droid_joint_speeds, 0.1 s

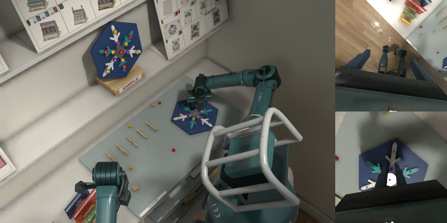R joints 58 99 -87 95 76 -55 72, 307 -628 53, 11 -24 -97, -93 -38 -1, 21. L joints 112 32 -77 99 -67 110 -107, 401 115 388, 0 0 -100, 0 -100 0, 110. Torso joints 366. Base. Camera 139 481 1354, 18 -61 -77, -96 -27 -1

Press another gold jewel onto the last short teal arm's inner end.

[0.00, -0.04, 0.03, -0.36, 0.13, 0.17, -0.67, 0.80, 0.00, -0.01, 0.00, 0.00, 0.00, 0.00, 0.00, 0.00, 0.000, 0.000, 0.000, 0.00]
